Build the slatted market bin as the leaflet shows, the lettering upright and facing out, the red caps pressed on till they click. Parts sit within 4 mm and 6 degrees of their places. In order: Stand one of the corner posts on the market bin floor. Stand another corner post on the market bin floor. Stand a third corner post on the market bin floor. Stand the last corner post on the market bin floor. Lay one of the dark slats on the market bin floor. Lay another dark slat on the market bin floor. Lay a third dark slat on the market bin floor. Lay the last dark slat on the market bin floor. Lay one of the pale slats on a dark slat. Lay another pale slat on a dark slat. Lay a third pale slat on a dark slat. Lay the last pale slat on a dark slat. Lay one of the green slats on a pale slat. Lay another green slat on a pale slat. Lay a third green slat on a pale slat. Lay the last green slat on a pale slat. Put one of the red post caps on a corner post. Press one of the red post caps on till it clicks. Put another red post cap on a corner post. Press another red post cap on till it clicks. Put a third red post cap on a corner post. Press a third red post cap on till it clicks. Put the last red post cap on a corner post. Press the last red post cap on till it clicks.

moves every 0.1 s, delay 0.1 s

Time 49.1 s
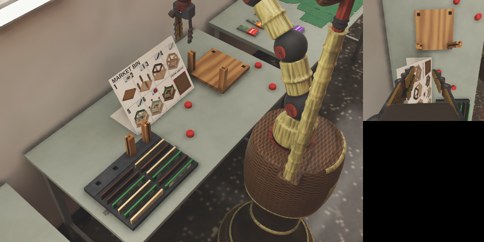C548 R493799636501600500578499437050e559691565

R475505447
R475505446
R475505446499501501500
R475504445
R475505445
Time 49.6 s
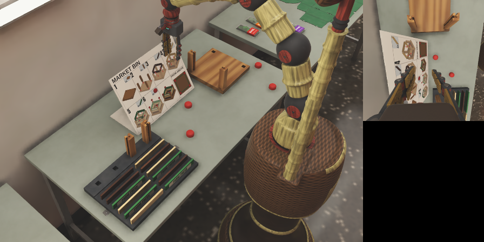C548 R480803608501600500577499436050e555687552

R475504446
R475505447
R475505447
R476506447
R476505447
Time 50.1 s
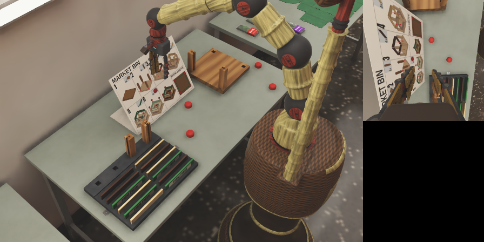C548 R467806581501600500577499436050e550686541

R475504447
R475504447
R476505448
R476505448
R476506448
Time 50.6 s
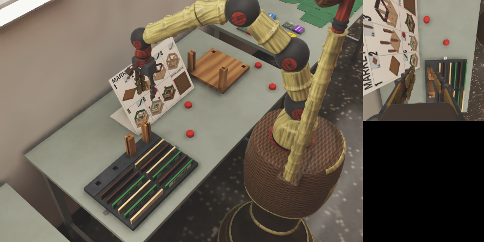C548 R453809553501600500577499436050e543688530

R476507448
R477510450500501501500
R479512453
R482516459499500501500
R485520466
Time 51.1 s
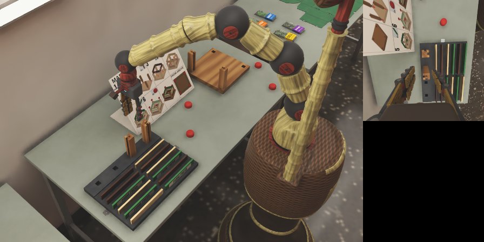C548 R443815531501600501577500436050e534694520

R490522476499500501500
R495522487
R499517495
R501511500
R501505501
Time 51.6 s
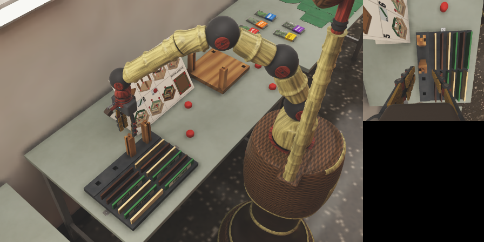C548 R439826524501600500577500436050e528700518

hold
hold
hold
R501507500
R500515500
R500523500
